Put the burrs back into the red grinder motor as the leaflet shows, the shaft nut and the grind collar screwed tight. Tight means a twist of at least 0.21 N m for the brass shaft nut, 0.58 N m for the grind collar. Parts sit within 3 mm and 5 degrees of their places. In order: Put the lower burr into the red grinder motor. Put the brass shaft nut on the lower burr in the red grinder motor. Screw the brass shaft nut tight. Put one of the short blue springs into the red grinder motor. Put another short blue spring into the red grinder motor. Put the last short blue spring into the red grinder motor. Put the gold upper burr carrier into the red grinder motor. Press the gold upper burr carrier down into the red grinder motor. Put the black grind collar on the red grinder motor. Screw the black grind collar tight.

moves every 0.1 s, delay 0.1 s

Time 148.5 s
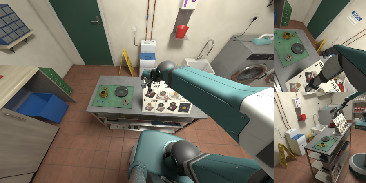C556 R513610338499600500467500594096t515488623i521606624m504606625e555531232

hold
B500500498
B500500492
B500500484
B500500475
R501500500 B500500467
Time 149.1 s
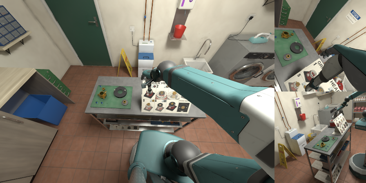C556 R513610338499600500467500594096t515488623i521606624m504606625e555531232

B500500459
B500500452
B500500446
B500500439
B500500433
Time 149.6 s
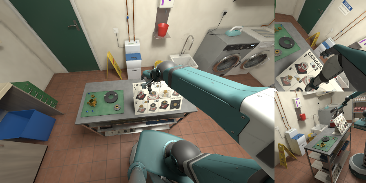C556 R513610338499600500467500594096t515488623i521606624m504606625e555531232

R501500501 B500500428
B500500424
B500500420
B500500416
B500500414
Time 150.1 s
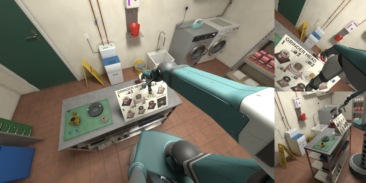C556 R513610338499600500467500595096t515488623i521606624m504606625e555531233

B500500412
B500500411
B500500411
B500500411
B500500413
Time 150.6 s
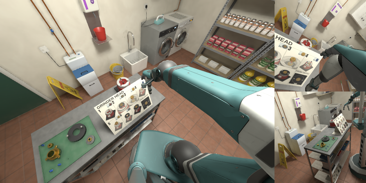C556 R513610338499600500467500594096t515488623i521606624m504606625e555531233

B500500415
B500500419
B500500423
B500500427
B500500432
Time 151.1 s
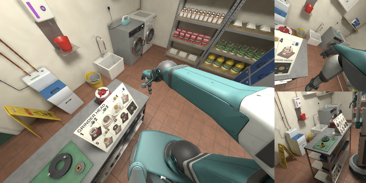C556 R513610338499600500467500594096t515488623i521606624m504606625e555531233

B500500438
B500500445
B500500452
R500500499 B500500459
B500500466
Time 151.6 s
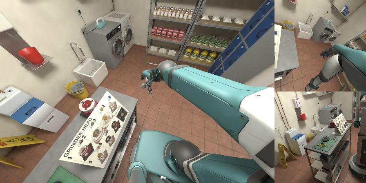C556 R513610338499600500467500594096t515488623i521606624m504606625e555531232

B500500474
B500500482
R499500500 B500500491
B496500498
B485500501
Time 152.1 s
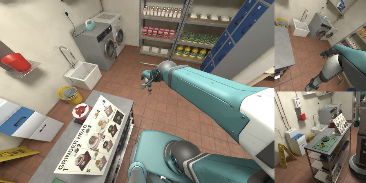C556 R513610337499600500467500594096t515488623i521606624m504606625e555531232

R500499499 B469500501
B454500501
B444500501
B440500501
B439500501
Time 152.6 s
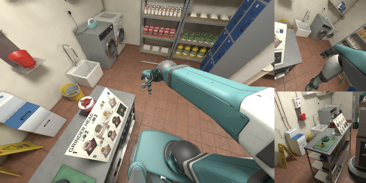C556 R513610338499600500467500594096t515488623i521606624m504606625e556531235

B443500501
B451500501
B464500500
B479500500
B493500502
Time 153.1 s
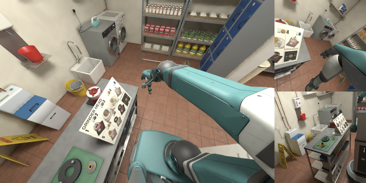C556 R513610338499600500467500594096t515488623i521606624m504606625e556531234

B500500507
B501500514
B501500523
B500500532
R500500500 B500500540
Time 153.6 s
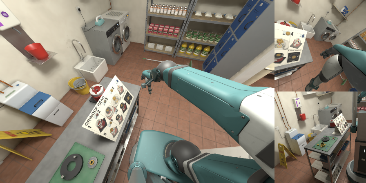C556 R513610338499600500467500594096t515488623i521606624m504606625e555531232

B500500546
R499500499 B500500553
B500500560
B500500566
B500500571
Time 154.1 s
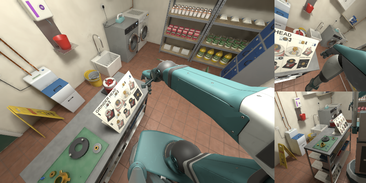C556 R513610337499600500467500594096t515488623i521606624m504606625e555531232

B500500576
B500500580
B500500583
R499500500 B500500585
B500500587
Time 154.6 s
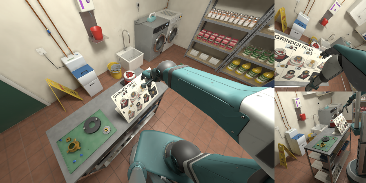C556 R513610337499600500467500594096t515488623i521606624m504606625e555531232

B500500589
B500500590
B500500589
B500500587
B500500586
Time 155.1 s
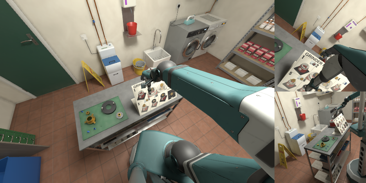C556 R513610337499600500467500594096t515488623i521606624m504606625e555531232

B500500583
B500500579
B500500575
B500500570
B500500565
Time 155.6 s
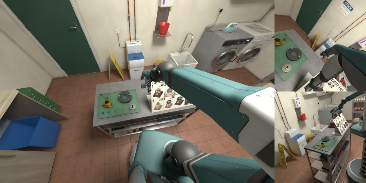C556 R513610337499600500467500594096t515488623i521606624m504606625e555531232

B500500559
R501500500 B500500553
B500500545
B500500537
B500500530
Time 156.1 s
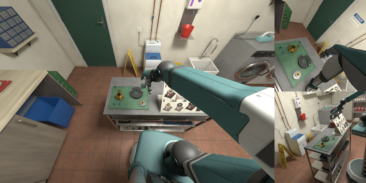C556 R513610338499600500467500594096t515488623i521606624m504606625e555531232

B500500522
B500500514
R501500500
hold
hold
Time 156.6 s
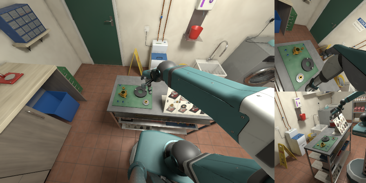C556 R513610338499600500467500594096t515488623i521606624m504606625e555531232

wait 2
Ri499500500m500493500
Ri497500500m500467494
Ri495500500m501445473
Ri495500500m502450457
Rm502474462
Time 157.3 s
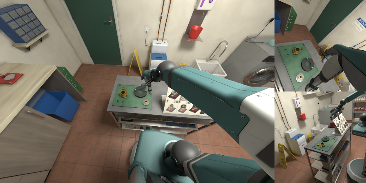C556 R513610337499600500467500594084t515488623i518605624m504570617e555531232

Rm501492479
hold
Rm500500494
Rm500500496
hold
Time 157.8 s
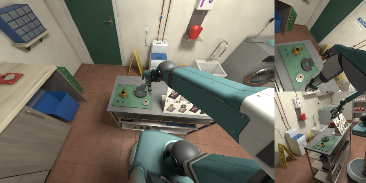C556 R513610337499600500467500594071t515488623i515605624m506543577e555531232

hold
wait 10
R501512502500502501500t500502501i500496501
R502525504500504502500t500512502i500483502
R503538507499507504500t500512501i500483501
R505545508499510506500t500513500i500487500
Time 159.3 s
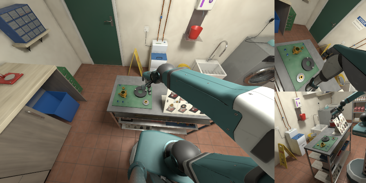C556 R513615338498600500470500595065t515491624i515598625m506543575e554530235

R506549508500511507500t500508500i500489500
R506550508500512507500i500487500
R506551509500512508500t500504498i500488500
R507551509500513508500t500509500i500495500
R507551509500513508500t500511500i500496500
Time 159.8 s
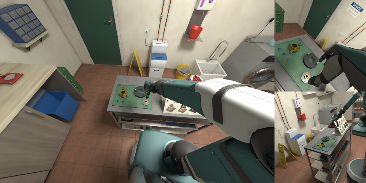C556 R515639342486599500489499599039t515505624i515576625m506543575e548529252

R507551508500513508500t500511500
R506551508500512508500t500510500
R506550508500511507500t500507499i501490498m500500499
R506549508500509506500t500503500i500499500m500501500
R506545508501507505500t500509498i500492498m500500499
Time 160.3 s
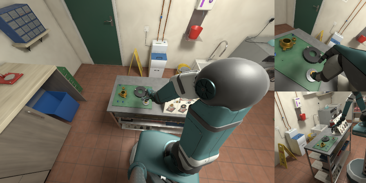C556 R517665347473596503510500599021t515521624i516570625m506543574e541536280

R505536506501505503500t499500500i499504501m500500501
R503526503
R502513501t500496501
hold
R501500500
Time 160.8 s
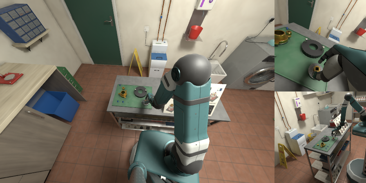C556 R519682349469595506518500598020t515522624i515571626m506543575e538547299

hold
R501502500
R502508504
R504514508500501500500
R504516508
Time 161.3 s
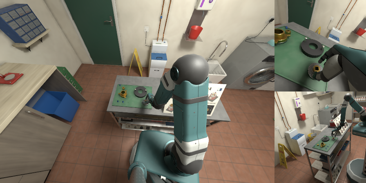C556 R519684350469595506518500598021t515521624i515571626m506543575e538548300

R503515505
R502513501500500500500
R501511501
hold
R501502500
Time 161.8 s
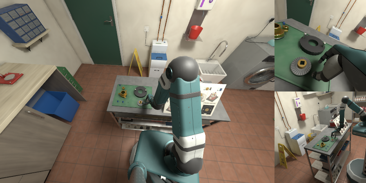C556 R520691352469595506519500598021t515521624i515571626m506543575e537554307

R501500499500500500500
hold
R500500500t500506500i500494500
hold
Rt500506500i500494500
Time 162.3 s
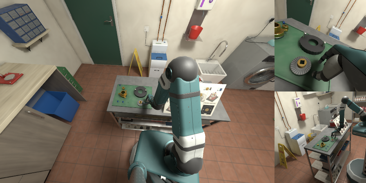C556 R520691352469595506519500598017t515524624i515569626m506543575e537555308

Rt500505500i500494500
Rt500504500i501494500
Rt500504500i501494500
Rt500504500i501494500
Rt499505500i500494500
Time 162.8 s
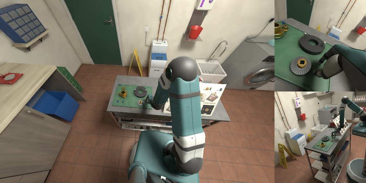C556 R520691352469595506519500598005t515531625i516559626m506543575e537555308

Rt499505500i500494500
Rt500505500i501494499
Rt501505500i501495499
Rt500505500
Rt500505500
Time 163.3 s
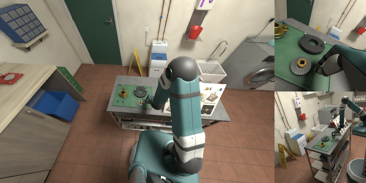C556 R520691352469595506519500598000t515538625i517552626m506543575e537555308

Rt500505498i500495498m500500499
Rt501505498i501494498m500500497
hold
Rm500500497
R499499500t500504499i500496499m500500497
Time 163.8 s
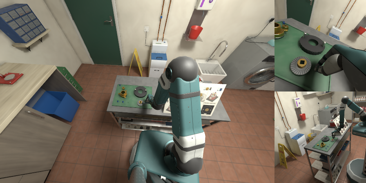C556 R520691352469595506519500598000t515540624i517551625m506544572e537555308

R494492498500498500500t500499499i499502500m500500499
R488485496500497500500t500489500i499513501m500500502
R480483496500497502500t500483500i498520500m500500504
R475486497501498504500t500485500i498521500
R475491500501498504500i499511499m500500502
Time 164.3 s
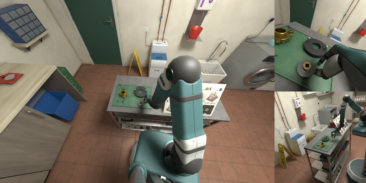C556 R514685351467594505515500599011t515528624i515565626m506544573e535551303

R479496501500498503500
R487498501500498501500
hold
R499500499
hold
R500501500
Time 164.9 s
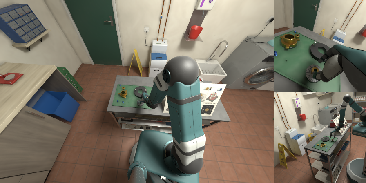C556 R508684351464593505513500599020t515522624i515572625m506543574e532550301

R500506500
R500512500
R500514500
R500511500
R500509500
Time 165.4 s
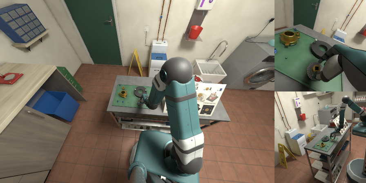C556 R508688351465593505513500599020t515522624i515572625m506543574e531553304

R500508500
R500506500
hold
hold
hold
Rt500505500i500495500
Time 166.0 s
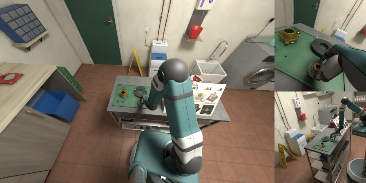C556 R507691351464593505513500599020t515522624i515572625m506543574e530556307

hold
Rt500505500i500495500
Rt500504500i500495500
Rt500499500i500499500
Rt500505499i501493498m500500499
Rt501513497i502486496m500500497
Rt502518495i503482494
Rm500500497
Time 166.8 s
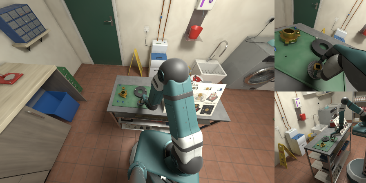C556 R507691351464593505513500599012t515528624i515566625m506544572e530556307

Rt501518495i502482495m500500497
Rm500500497
Rm500500497
hold
R500500500499497498500t502517495i503482494m500500497
R499499500499492493500
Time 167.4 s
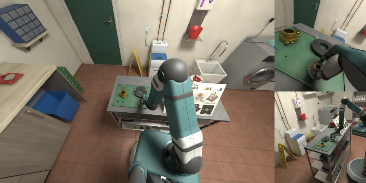C556 R507691351464593505512500599011t515528624i515565626m506544568e530556307

R498499500499488490500m500500497
R498499500500486489500
R498499500500486489500
R498499500501486489500m500501498
R497499500501486490500
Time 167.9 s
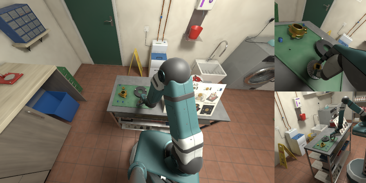C556 R507691351480598499493500600011t517528624i515565625m506544564e530554305

R497499500502485490500
R497499500502485490500t499518494
R498499499503485490500
R498499499503485491500
R498500499504485491500
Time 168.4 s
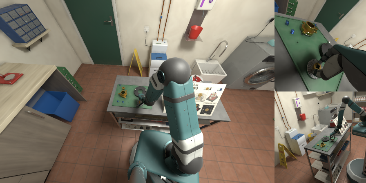C556 R507691351498600499468500595011t517528624i515565625m506545562e529553304

R498500499504485491500
R498500498505486491500
R499500498505486491500
R499500498506485491500t498517495
R498500498506485491500
